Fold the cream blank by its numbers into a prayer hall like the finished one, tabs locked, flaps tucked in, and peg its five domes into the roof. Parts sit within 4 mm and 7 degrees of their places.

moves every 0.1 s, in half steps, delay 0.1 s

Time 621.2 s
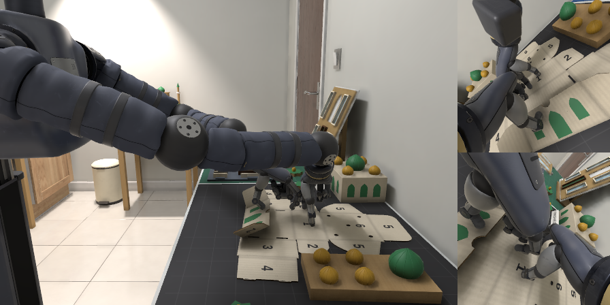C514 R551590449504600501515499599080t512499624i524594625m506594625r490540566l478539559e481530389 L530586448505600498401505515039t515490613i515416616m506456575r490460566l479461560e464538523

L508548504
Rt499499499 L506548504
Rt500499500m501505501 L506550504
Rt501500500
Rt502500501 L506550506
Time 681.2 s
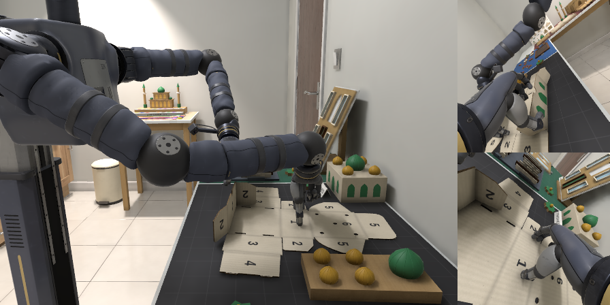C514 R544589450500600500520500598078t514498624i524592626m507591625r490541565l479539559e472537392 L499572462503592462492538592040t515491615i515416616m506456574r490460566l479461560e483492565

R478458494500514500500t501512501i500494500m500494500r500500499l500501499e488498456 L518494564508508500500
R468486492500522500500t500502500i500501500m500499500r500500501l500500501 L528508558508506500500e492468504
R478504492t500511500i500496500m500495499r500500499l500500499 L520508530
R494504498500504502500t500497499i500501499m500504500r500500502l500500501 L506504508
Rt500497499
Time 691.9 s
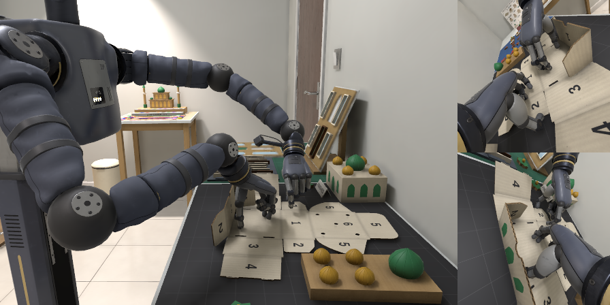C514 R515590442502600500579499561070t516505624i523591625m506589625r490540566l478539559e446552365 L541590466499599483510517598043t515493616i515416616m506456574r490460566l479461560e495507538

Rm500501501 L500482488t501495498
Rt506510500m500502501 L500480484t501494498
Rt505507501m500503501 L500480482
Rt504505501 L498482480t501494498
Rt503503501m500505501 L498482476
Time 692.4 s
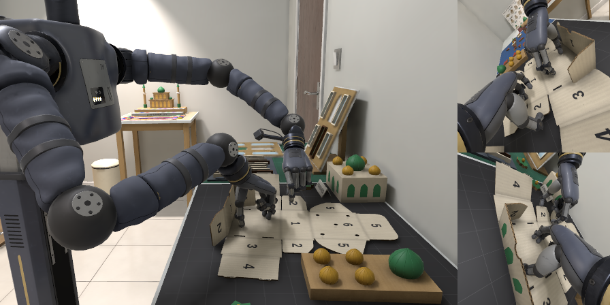C514 R515589442501600500579499561064t518510625i523591625m506587625r490540566l478539559e446552365 L541584464499599483510517598041t515492615i515416616m506456574r490460566l479461560e495503538

Rt502501501 L498482480t501494498e502482494
Rt501499500m501506501 L500480496e500482504
Rt501498500m501507501 L502488514t501495499e496488516
Rt500496500m501507501 L508514532498500502500t500500501e494508518
Rt499494500m501508501 L510540538t499503502
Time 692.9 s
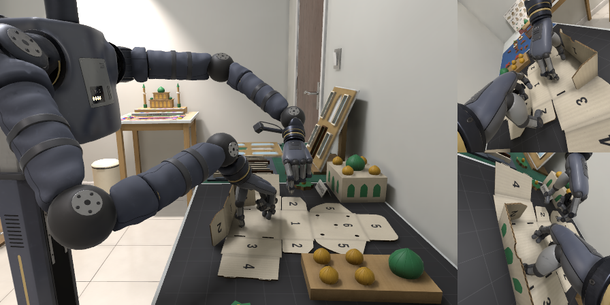C514 R515589442501600500580499561064t518511625i523591625m506588625r490540566l478539559e446552366 L541580464499599483510517598035t516486613i515416616m506456574r490460566l479461560e495498539

Rt499493500 L508556526498500502500t499504501
Rt499492500m501509501 L506550504494500500500
Rt498491500 L504522478486500498500
Rt498490500m501509501 L506492462480500496500
Rt497489500m501509501 L508474456488500492500
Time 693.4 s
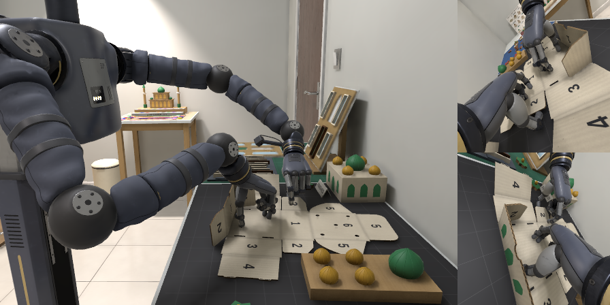C514 R515589443501600500580499560066t517509624i523591625m506589625r490540566l478539559e446552366 L542588466499597476510524596040t515491615i515416616m506456574r490460566l479461560e494508540

Rm501509501 L506470452498498488500
Rt497489500 L504474444506500486500
Rt498489499 L500488440512500486500
Rt498488499 L500506436512500486500t500499501
Rt498487498 L502522440510500488500t500498501
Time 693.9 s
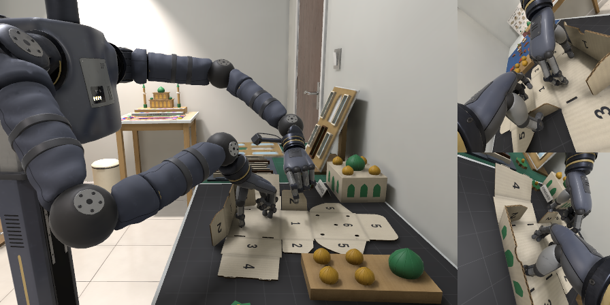C514 R515589443501600500580499560069t516508625i523591625m507593626r490540566l478539559e446552366 L542582452510597478512521597041t515492615i515416616m506456574r490460566l479461560e496503536

Rt497486498m500505500 L500538450506500492500
Rt497485498m500504500 L500540462
Rt497485498m500503500 L500528478
Rt497484498
Rt497484498m500503500 Lt500498500
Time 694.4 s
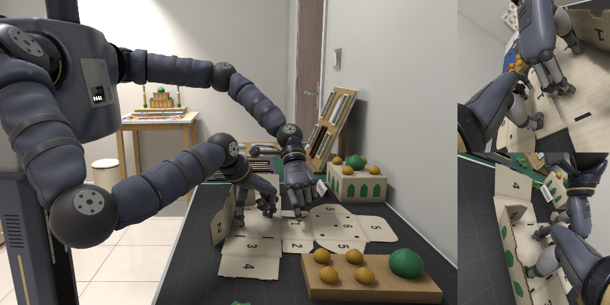C514 R515590443501600500580499560073t515504624i523591625m506593625r490540566l478539559e446552366 L542589443515597481513517598040t515491615i515416616m506456574r490460566l479461560e497506525

Rm500502501
Lt500498499
Rt499495500m500500502
Rt500499501
Rt500501501m500499502
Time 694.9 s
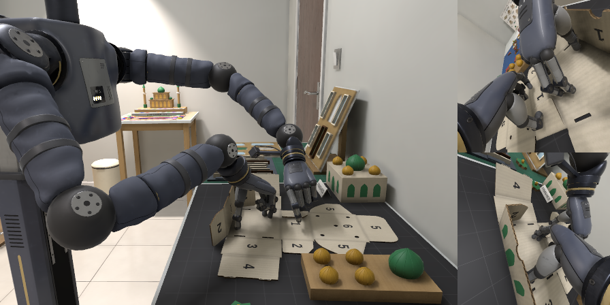C514 R515590443502600501580498561084t513494624i523591625m506594625r490540566l478539559e445552366 L542589443515597481513517598039t515489615i515416616m506456574r490460566l479461560e497506525

Rt501503500m500498502
Rt501504500
Rt501506500m500497502 Lt500500501
Rt501507500
Rt501509501m500495502 Lt501501501
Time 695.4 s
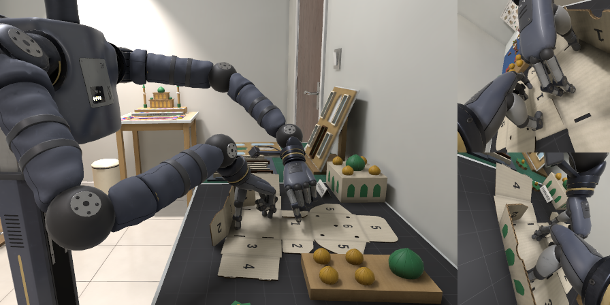C514 R515590443502600501579498561083t514495623i523591625m507595625r490540566l478539559e445552366 L542589442515597481514517598038t515489615i515416616m506456574r490460566l479461560e497506525

Rt501510500
Rt501511500m500492501
Rt502512500m499491501 Lt501501500
R498530494t501511500m499490501 L506500504500500502500
R498518494m499489501 L508480516502500506500
R498504494t501509501m499488501 L510464532502500508500t501501500
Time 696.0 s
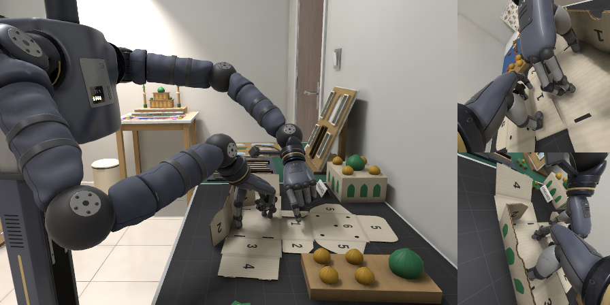C514 R514590443502600501579498561077t515502624i523591625m507596625r490540566l478539559e445552365 L542589443515597481514517598039t515490615i515416616m506456574r490460566l479461560e497506525

R498490494 L508468548500502510500t500501500
R498480496t500499501m499490500 L502478554502502512500
Rt499494500m500500499 L500478548504496514500
R502494498500498500500t499499500i500494500m500500499 L498470536504492514500
R510502486500490500500t500505499i500497500m500500499r500500499 L494456524506488512500
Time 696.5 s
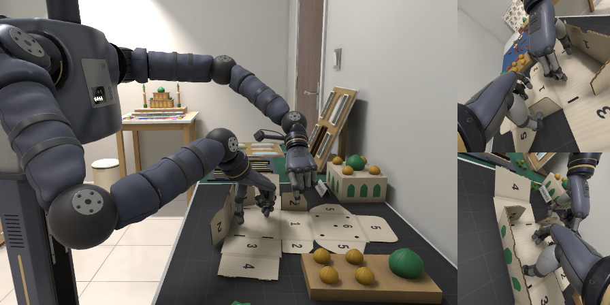C514 R514587442500600500579500561064t516508625i523591625m506583626r490540566l478539559e446551365 L543582453507598483513516598040t515491615i515416616m506456574r490460566l479461560e497499533

R520504476500484500500t500499500m500501500r500499500 L482452520502488510500t500495494i500505493
R522504472500482500500t500500499i500498500 L462472524488492506500t500495493
R520504472500484500500t500499500 L446498530474498504500t500495493i500504493
R520504476500486500500 L438510532468500502500t501496496i501503497
R516506482500490500500r500501500 L436512526468500502500t501496500i501504498r500500499l500499499
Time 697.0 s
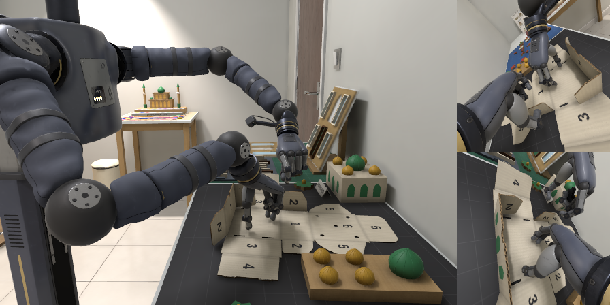C514 R518588436500600500571500570063t515508624i523586625m506585625r490540566l478539559e447547362 L535573460499597476503524597032t515486608i516421609m506456574r490460566l479461560e493494546

R508516488 L434520518478496502500t500499500i500501500r501500500
R502524494 L432530510488492500500t500500499
R500530498 L430544502494492500500
R498534498 L438546498498492500500
L466532498r499500500
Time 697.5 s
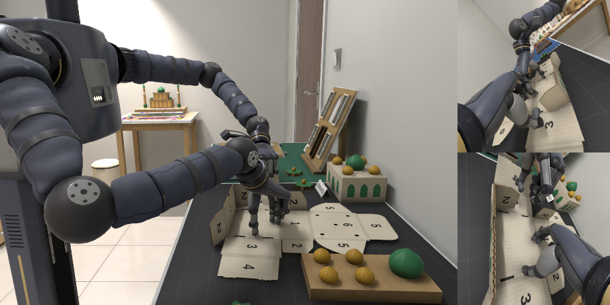C514 R521590434501600500568499573062t515507624i523586625m506584625r490540566l478539559e448547361 L517579464501592460499540592028t516483607i516423608m506456574r491460566l479461559e484506563

R496534496m501502501
Rm501503501 L502506498500500502500
Rt500503501m501504501
Ri500501501 Lm500500501
Rm500505501 L504506492m500501502
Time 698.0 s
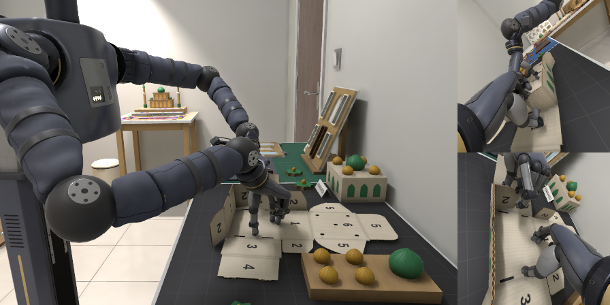C514 R521590434501600500568499573063t515507624i524585625m506584625r490540566l478539559e448547362 L513583464502591460497540591028t516483606i516423608m506456573r490460566l479461559e482508565

Rt499503501 L508506470500502502500
Rm500504501 L506506450500504502500
R496536496t500504500i501501500 L496504440500510500500
Rt500503500m500501500 L482502444500512500500
Rt500507500i500498500m500497500r500500498l501500499 L466500456500514500500m500499499
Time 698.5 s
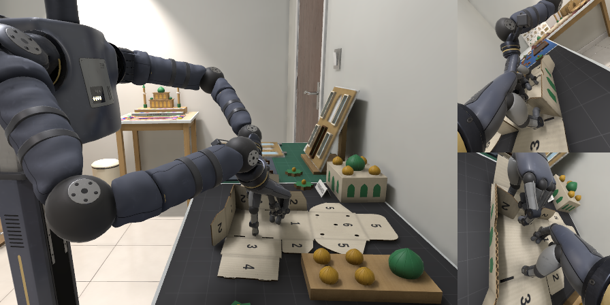C514 R521590434501600500568499573063t515507625i523585626m506586625r490540566l478539559e448547362 L512583454500591459501541591028t516483606i516423608m506457575r490460566l479461559e486509558

Rt500513500i500495500m500494500r500500497l501500497 L462502470500512500500
Rt500511500m500495500r500500497 L476502484
Rt500510500i500496500m500496500r500500497l501500497
Rt500508500i500497500m500499500r500500497 L504502498500500502500
Rt500507500i500498500m500501500r500500497l500500498
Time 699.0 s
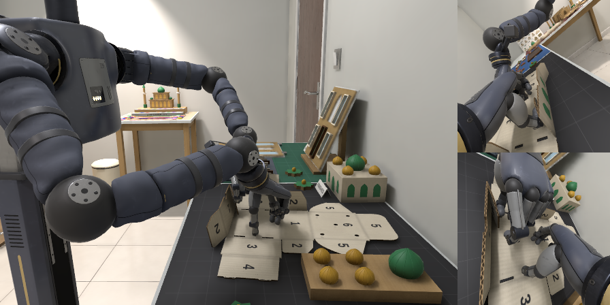C514 R521590434501600500568499573062t515506624i523585625m507583625r490540562l479540556e448547362 L505583449497591460507540591028t516483606i516423608m506456574r490460566l479461559e489509553

Rt500506500i500499500r500501498l500501498
Rt500505500l500501500
Rt500504500m500502500r500501501l500500501
Rr500500502l500499502 Lt501500500
Ri500499500r500500502l500499502
Rr500500502l500500502 L510502502
Rt500503501i500500501 L528502510500494500500
Rr500500502l500500501 L542502520500490500500
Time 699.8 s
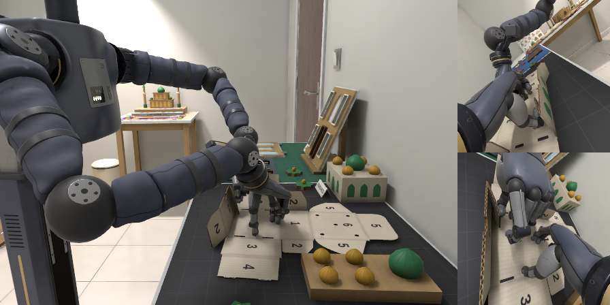C514 R521590434501600500568499573063t515506624i523585625m507584625r491541563l479540557e448547362 L506583449497591460507540591028t516483606i516423608m506456574r490460566l479461559e489509553

L536502530500490500500
Rl500500501 L522500538500492500500
Rt500504500 L516500544500492500500
Rt500506500i500499499m500499500r499500499l501500500 L504498546500492502500t499500500
Rl501500499 L474496538502492502500
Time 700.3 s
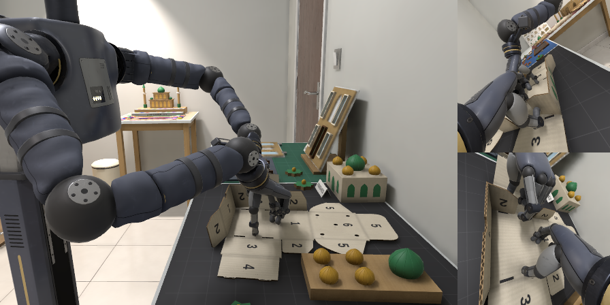C514 R521590434501600501568499573063t515506624i523584626m507585625r490541564l478540558e448547362 L513582459501591459499541591028t517483606i516423608m506456574r490460566l479461559e485509559

Ri500499500r500500498l500500498 L446492528502492500500
Rt500505501m500500501 L432488512500494500500
Ri500500501 L436488494498494500500
Rt500504500r500500501l501500501 L456490464496494500500
L484492448494496502500i500501500
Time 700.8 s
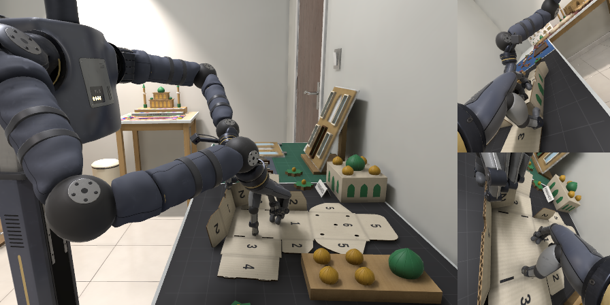C514 R521589434501600500568499573063t515506624i523585625m506584625r490541562l478540556e448547362 L498579462505591459492541591028t516483606i516423608m506456574r490460566l479461559e479506569

Rm500501500 L522494450
Rr500500501l500500501 L546498466
Rt500502501 L536500484
L512496502
L488484526502504500500
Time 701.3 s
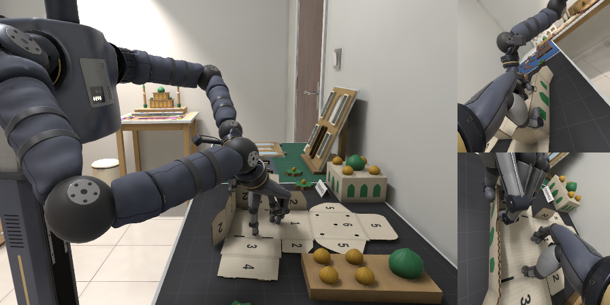C514 R521590434501600501568499573062t515507624i523584625m506584625r490541564l479540558e448547361 L502578453504590457491543590028t516483607i516424608m506456574r490460566l479461559e484507563

Rr500500501 L480470550504508500500
L492464570506510500500
L516468580504510502500t499505504i499494505
L544476574502510502500t499507508i499494508
L560486564502510502500i499494507
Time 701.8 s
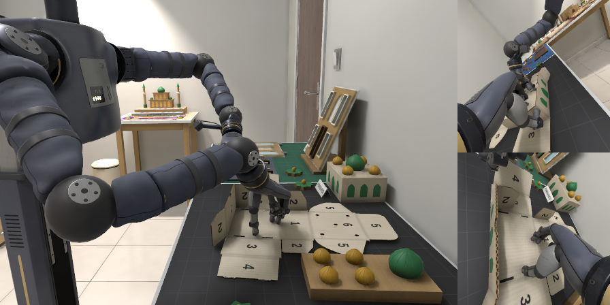C514 R521590434501600500568499573062t515507624i523584625m506584625r490541565l479540558e448547362 L501570469501591459498541591032t515485609i515420611m506456574r490460566l479461559e477497572

L564490556504512502500i500497503
Rl500500501 L562492556504512500500t500502502
L556496560502510500500t500501501
L552506562502508502500
L546528562502508502500
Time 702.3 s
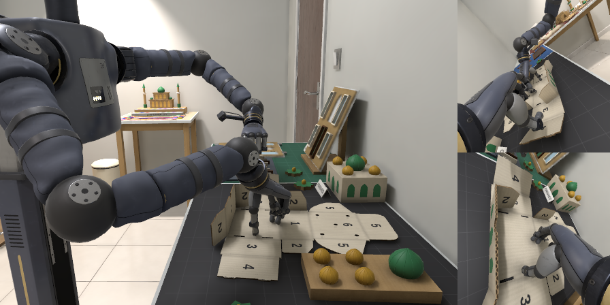C514 R521590434501600500568499573062t515507624i523584625m506585625r490541565l478540559e448547362 L515567486497592461507539592040t515491615i515416616m506456574r490460566l479461559e475494575

L538540552500508500500
L524530530500504500500
hold
hold
hold
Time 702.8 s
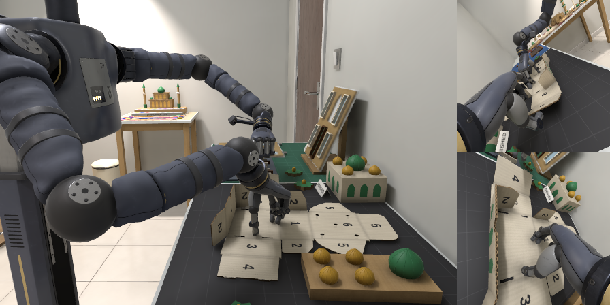C514 R521590434501600500568499573062t515507624i523584626m506585625r490541565l478540559e448547362 L521572495496592461510539592040t515491615i515416616m506456574r490460566l479461559e475498575

hold
L496492464500498504500t501496494i501505492
L490484428498496506500t501495493i501505493
L488496410498496508500t501495493i501505493
L488518414500494510500t500498500i500502500
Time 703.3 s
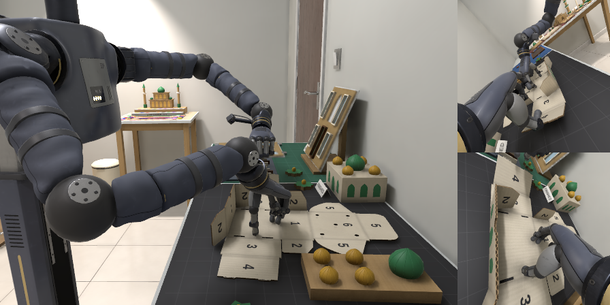C514 R521590434501600500568499573063t515507624i523584625m506585625r490541565l478540559e448547362 L519570488494592461508540591034t516487610i516420610m506456574r490460566l479461559e477497573

L488540420500494510500t500493499i500507498m500500498r500500498l500500499
L490556426500494510500t500499499i500500499m500501500r501500500l500500501
L484570440500494510500m500500501
L482572454500494508500r500500501
L494550456
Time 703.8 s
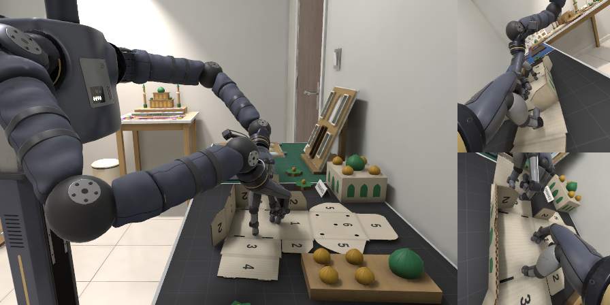C514 R521590434501600500568499573062t515507624i523584626m506585625r490541565l478540559e448547362 L514583466487591461500540592029t516483607i516423607m506457574r491460566l478461560e485504561

L508522450
L498514446500504502500m500500503
L492498446500506500500m500500501
L480494454500508500500
L468496458498510500500m500501500
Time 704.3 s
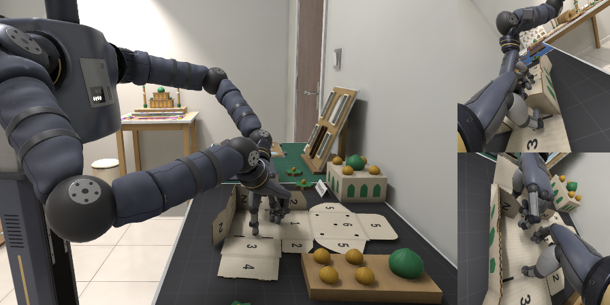C514 R521590434501600500568499573063t515507624i523584625m506585625r490541565l478540559e448547362 L512586454486591461501540592031t516485608i516422607m506456574r490460566l478461560e489510552

L458500468500510500500t501499499
L454502476500508500500
L470502488
L490504496500502502500
hold
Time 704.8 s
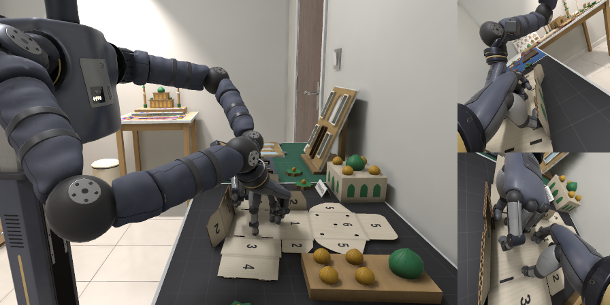C514 R521590434501600500568499573063t515507624i523584625m506585625r490541565l478540559e448547362 L503585448484591461507540591029t514483607i516422607m506456574r490460566l478461560e491509548

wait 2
Lt504500500
Lt504501500
hold
Lt504501500
L504502500
L524496508500496500500t505501500
L544490518500490500500
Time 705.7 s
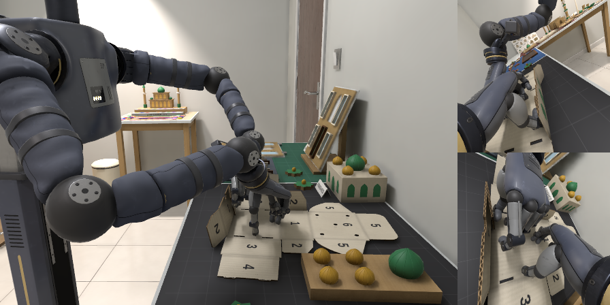C514 R521590434501600500568499573063t515507624i523584625m506585625r490541565l478540559e448547362 L503585448483591462507540591030t516484607i516422607m506456574r490460566l478461560e491509548

L546490532500488498500
L532494540500488496500
L522496548500486492500t498500500
L514496552500486490500t497500500
L484494544500488490500
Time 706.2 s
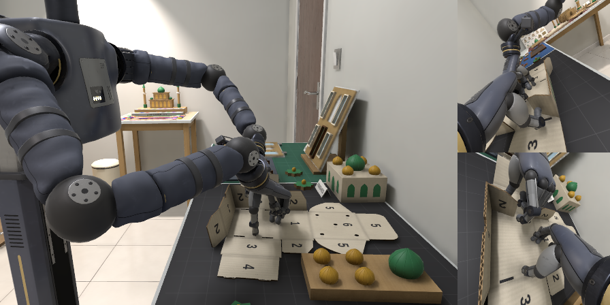C514 R521590434501600500568499573063t515507624i523584626m506585625r490541565l478540559e448547362 L512583458492591460499540592030t518484607i516422607m506456574r490460566l478461560e488507556

L448492530500490490500
L428490514500490492500
L428492498498490494500
L450492472496492496500
L478490450496494500500
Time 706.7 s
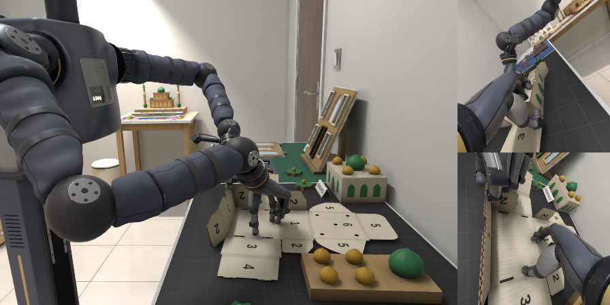C514 R521590434501600500568499573063t515507624i523584625m506585625r490541565l478540559e448547362 L498579462504591459493541591030t516484607i516422607m506456574r490460566l478461560e480505569

L516494450496498502500
L544498462
L538500482
L516498498
L492486520502504500500
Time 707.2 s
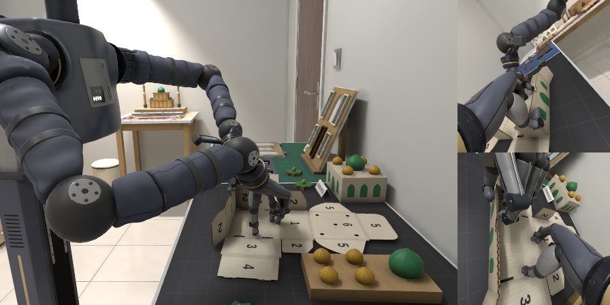C514 R521590434501600500568499573063t515507624i523584626m506585625r490541565l478540559e448547362 L502577453504590457492543590030t516484607i516422607m506456574r490460566l478461560e484507563

L480472544504506500500
L490466566506508500500
L510466580504510502500t499504504i499496506
L538474576504512502500t499506507i499494509
L558484564504512502500
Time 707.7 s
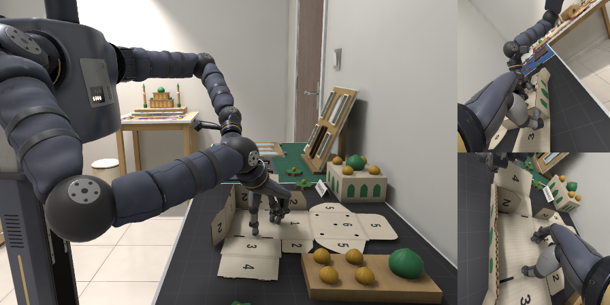C514 R521590434501600500568499573062t515507624i523584626m506585625r490541565l478540559e448547362 L500569468501591459498541591034t516486609i515419611m506456574r490460566l478461560e478496572

L566488558502512502500
L564492558502510502500t500501502
L558496560502510500500
L552504562502510500500
L548526562502508500500
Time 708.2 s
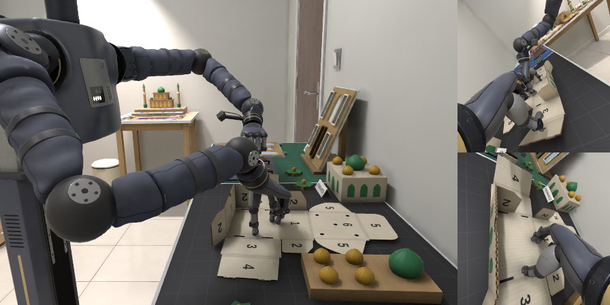C514 R521590434501600500568499573062t515507624i523584626m506585625r490541565l478540559e448547362 L515566485497592461507539592039t515490615i515416616m506456574r490460566l478461560e475492575

L542542558502506502500
L526534536500504502500
L512514512500502500500
hold
hold
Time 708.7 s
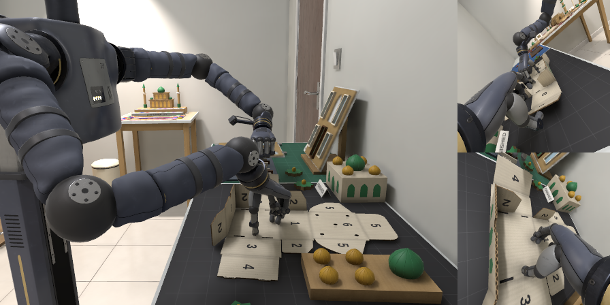C514 R521590434501600500568499573063t515507624i523584626m506585625r490541565l478540559e448547362 L521572495496592461511539591039t515490615i515416616m506456574r490460566l478461560e476497574

hold
hold
L504504496
hold
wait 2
L506534496494500502500e510520488
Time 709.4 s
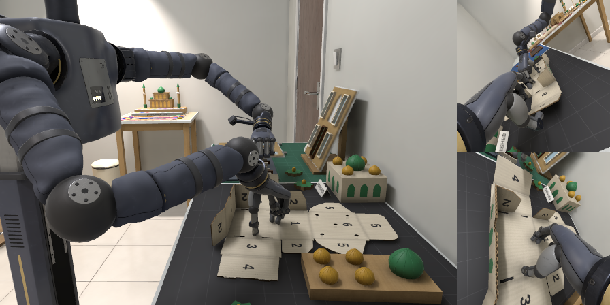C514 R521590434501600500568499573063t515507624i523584626m506585625r490541565l478540559e448547362 L521572495496592462511539592039t515490615i515416616m506456574r490460566l478461560e476497574

L506558490490500502500
L500548466490500502500
L496512442
L494476434498500500500
L496452436
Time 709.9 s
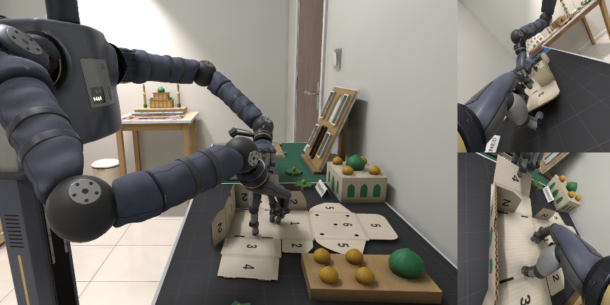C514 R521590434501600500568499573063t515506624i523584625m506585625r490541565l478540559e448547361 L520580488495590456510544589039t515490615i515416616m506456574r490460566l478461560e479503570

L494448440498498500500
L494450438
L494456434498500502500
L494464430498500502500
L494472428
